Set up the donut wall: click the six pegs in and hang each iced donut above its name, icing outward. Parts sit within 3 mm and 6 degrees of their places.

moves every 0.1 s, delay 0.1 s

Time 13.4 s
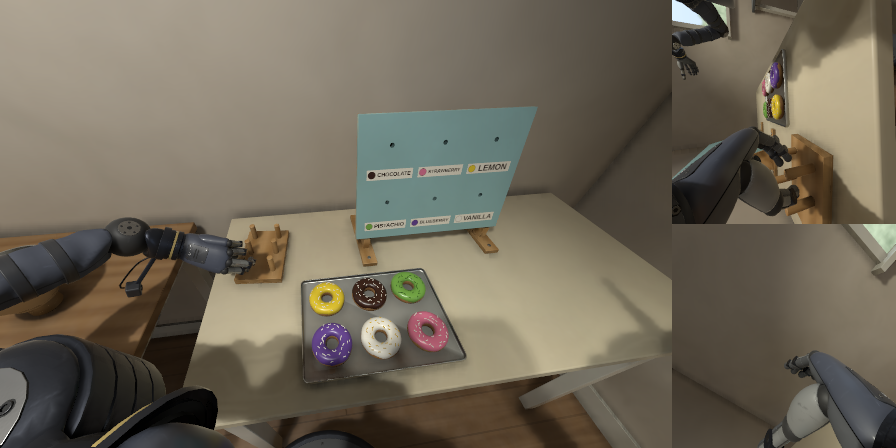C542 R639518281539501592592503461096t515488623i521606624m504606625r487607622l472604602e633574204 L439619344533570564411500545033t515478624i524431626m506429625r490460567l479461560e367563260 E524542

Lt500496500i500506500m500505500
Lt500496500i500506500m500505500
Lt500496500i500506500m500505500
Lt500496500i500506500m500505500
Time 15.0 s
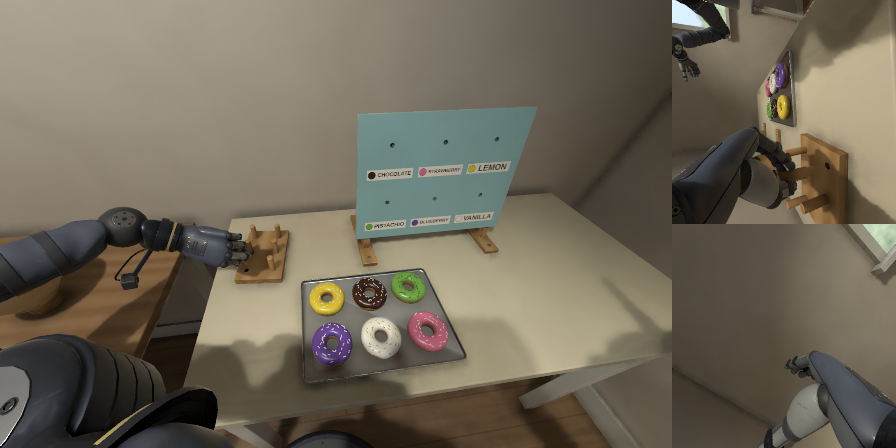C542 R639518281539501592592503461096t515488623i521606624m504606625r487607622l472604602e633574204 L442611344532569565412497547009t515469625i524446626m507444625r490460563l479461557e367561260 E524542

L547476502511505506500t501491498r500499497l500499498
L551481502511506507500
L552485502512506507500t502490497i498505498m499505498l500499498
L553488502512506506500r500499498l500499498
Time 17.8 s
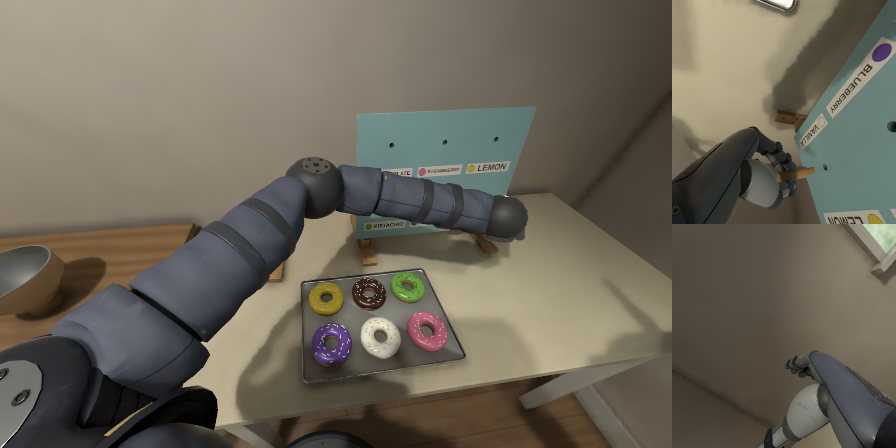C542 R639518281539501592592503461096t515488623i521606624m504606625r487607622l472604602e632574204 L596593364553500585473405517008t515469624i524447625m506445625r490458557l478458551e489556327 E524542

Le500502501
L499500501
hold
hold
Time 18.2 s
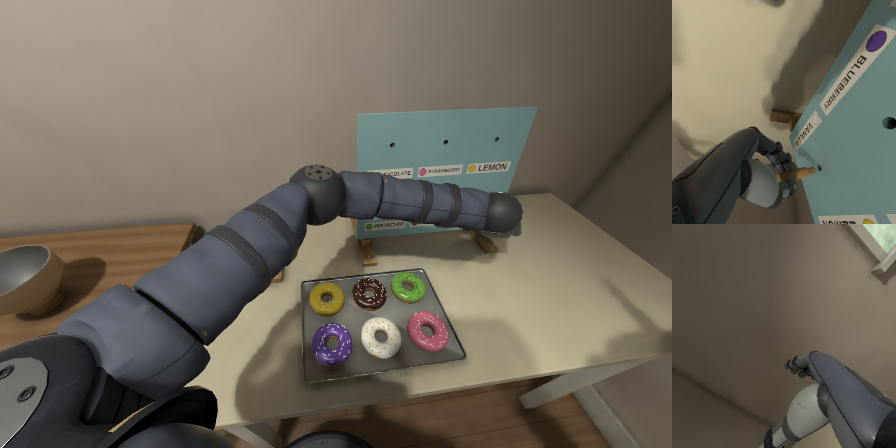C542 R639518281539501592592503461096t515488623i521606624m504606625r487607622l472604602e633573203 L597594367553500585473405517008t515469624i524447625m506445625r490458557l478458551e490557326 E524542

L499501503e500505500
Re500501501 L499502505e499510500
L499502505e500511500
Re500501502 L499502505e499508501
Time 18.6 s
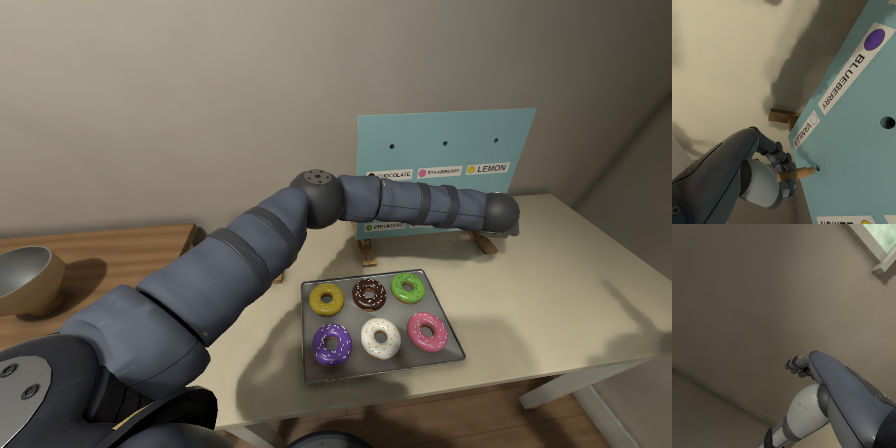C542 R639518281539501592592503461096t515488623i521606624m504606625r487607622l472604602e632574203 L597595369553500585473405517008t515469624i524447625m506445625r490458557l478458551e490560327 E524542

L499500505
L499501504
L499500504
L499501503
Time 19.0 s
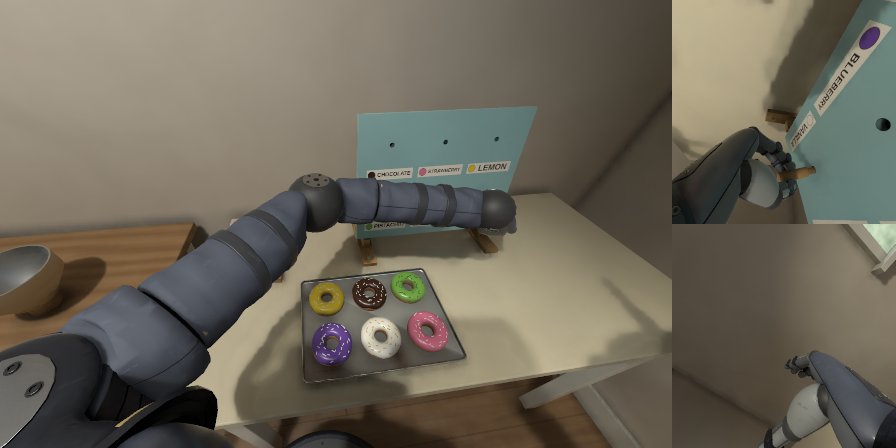C542 R639518281539501592592503461096t515488623i521606624m504606625r487607622l472604602e632574204 L596595371553500585473405517008t515469624i524447625m506445625r490458557l478458551e489561327 E524542

hold
hold
L498501503501502500500
L497502506502503500500t503485496i497509497m499506498
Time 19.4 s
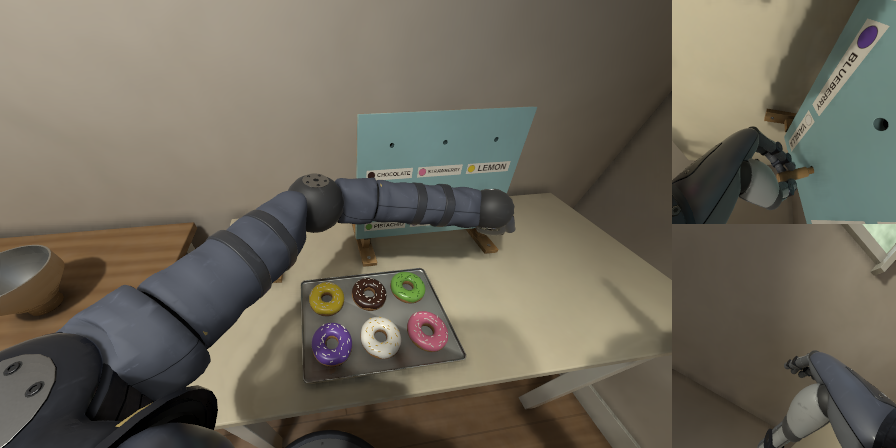C542 R639518281539501592592503461096t515488623i521606624m504606625r487607622l472604602e632574204 L596595371553500585473405517008t515469624i524447625m506445625r490458557l478458551e489562327 E524542

L496503508502502500500t503478493i497512495m499509496
L496502509t504478493i497512495
L498501508t504478493i497513495r500499499
L498501508m500510495
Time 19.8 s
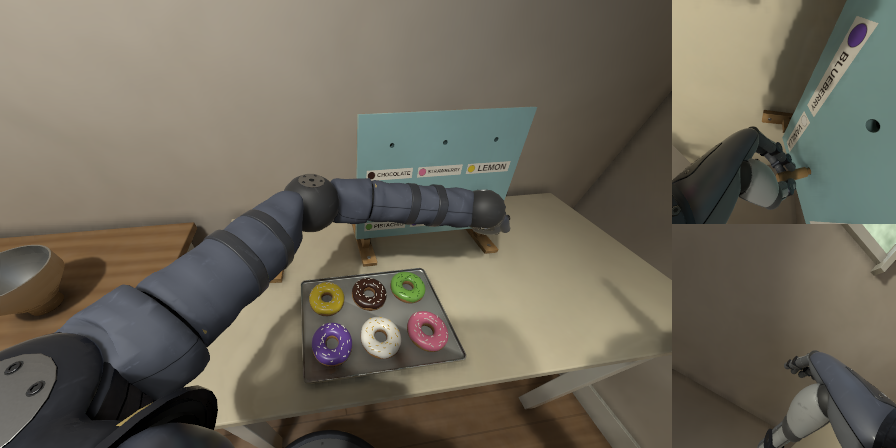C542 R639518281539501592592503461096t515488623i521606624m504606625r487607622l472604602e632574204 L595596373556498583474405516006t514468624i524448625m506445625r490458557l478458551e487562328 E524542

L498501507
hold
hold
L500500504t503488497i498505498m500505498
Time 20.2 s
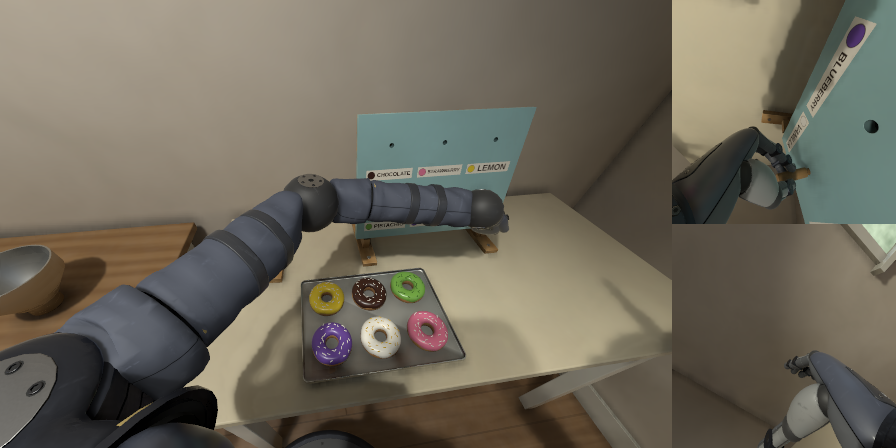C542 R639518281539501592592503461096t515488623i521606624m504606625r487607622l472604602e632574204 L595596373556498583474405516006t513469624i524449625m506445625r490457556l478458551e487563328 E524542

L501499501t500499500i500499500m499500500
L501499499t500501500i500498500m500499500
L501499497t500503500i500498500m500497500
L502496490t500503500i500497500m500496500
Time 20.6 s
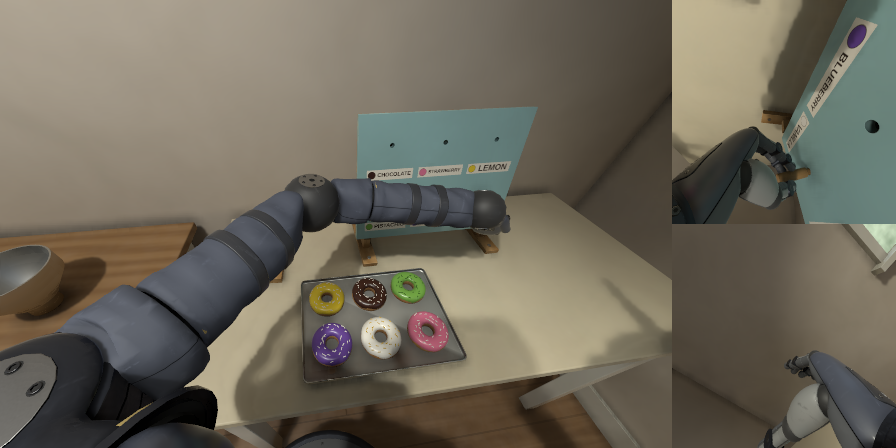C542 R639518281539501592592503461096t515488623i521606624m504606625r487607622l472604602e632574204 L595596372556498583474405515010t513471625i524447626m506444626r490457556l478458551e487562327 E524542

L502493482t501507499i501488499m500490499r500501502l500501501
L503491480t501507499i500483499m500489499r501503503l500500503
L503489484t501503500m500491500r500501505l500501503
L502487491t501499500i499493500r500501503l501502506
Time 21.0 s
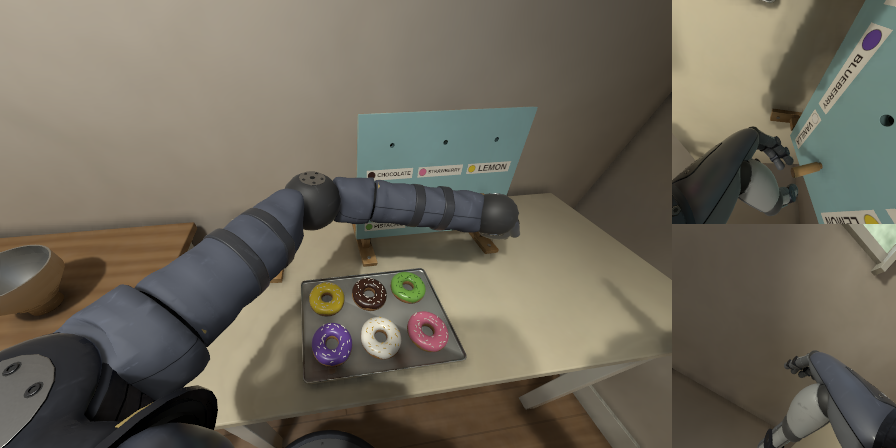C542 R639518281539501592592503461096t515488623i521606624m504606625r487607622l472604602e632574204 L597593366556498583474405515028t514477624i525434625m506434625r490459558l478459553e488561327 E524542

L501486498i499500500r500500503
L500490502i500502501l500500503
L499495503r500500502l500500502
L499498505r500500502
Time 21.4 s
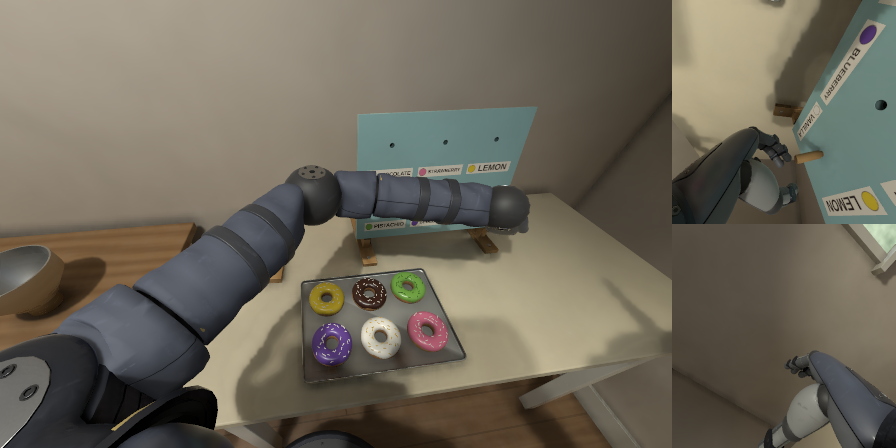C542 R639518281539501592592503461096t515488623i521606624m504606625r487607622l472604602e632574204 L597588365556498583474405515029t515475624i524431625m506431626r490459562l478460558e488558327 E524542

L499500507r500500502
L498502511r500500502
L497503515i500499500r500500502l501500501
L495504520r500500502
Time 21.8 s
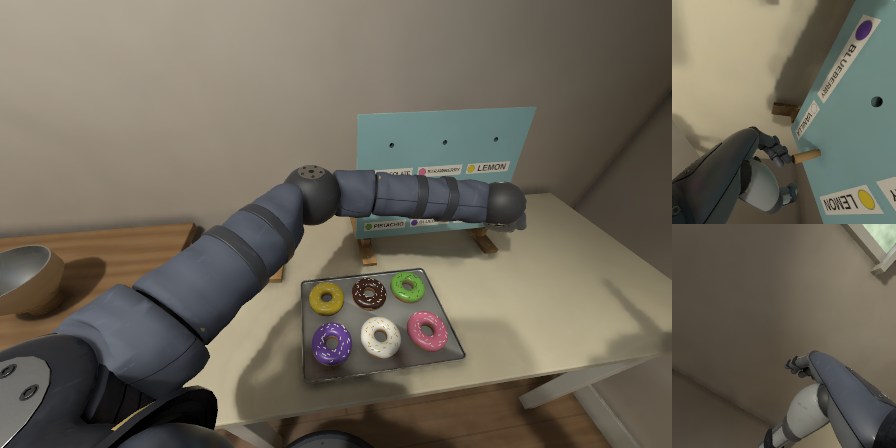C542 R639518281539501592592503461096t515488623i521606624m504606625r487607622l472604602e632574204 L597588367557498582474405516027t515475624i523434625m506431626r490459564l478460559e488558328 E524542

L492506522i501495501
L492506521
R498500505 L491505520i504493502
R498500506 L495502512i504493502
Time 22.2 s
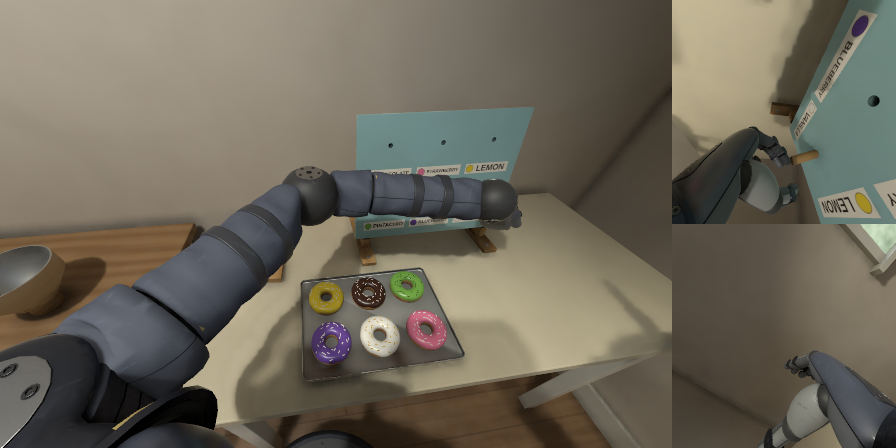C542 R639518281539501592592503461096t515488623i521606624m504606625r487607622l472604602e632574205 L597589369558498582473405517027t515475624i521435624m506431626r490459566l479460560e487559329 E524542

L497499506i505493502
L499498501i504493502
R500500502 L501498498i504495502
R500500500 L501499498501499500500
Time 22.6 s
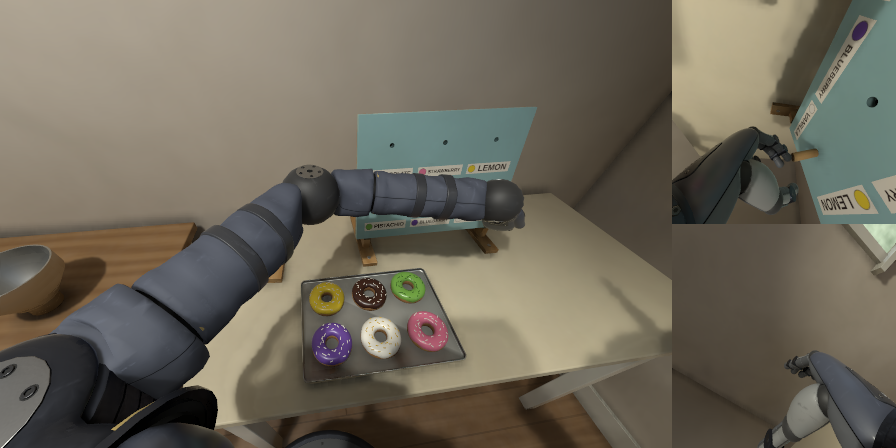C542 R639518281539501592592503461096t515488623i521606624m504606625r487607622l472604602e632574204 L597588367556499583474405516030t515475624i524429626m506431626r490459566l479460560e487558328 E524542

Li502498500
R500500499 L501500500i501500500
Li500501499
R500500500
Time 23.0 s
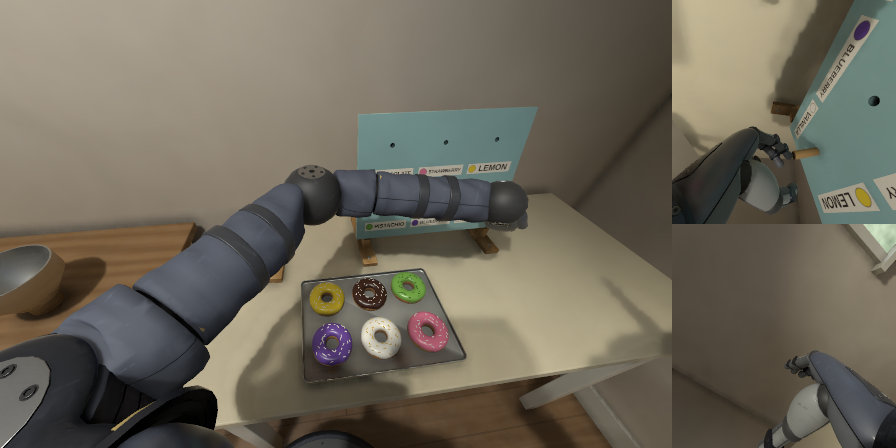C542 R639518281539501592592503461096t515488623i521606624m504606625r487607622l472604602e632574204 L597587366556498583473405516031t515475624i526428626m506431626r490459566l479460560e488558327 E524542

L500500498t500504500i500497499m500496500
L496498490t500508501i498494500m500492500
L490497483499500499500
L474497481495498497500t500505500i498497500
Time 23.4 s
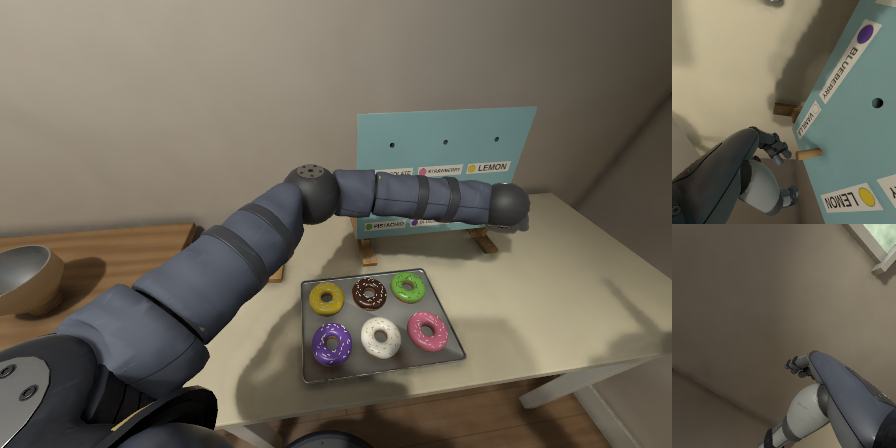C542 R639518281539501592592503461096t515488623i521606624m504606625r487607622l472604602e632574203 L596587364556498583473405516040t515480625i525424626m506426626r490459566l479460560e488558327 E524542

R499500501 L457498483491495495500e462498517
L448500487488494494500
L447501490487494493500
L447502491486493492500
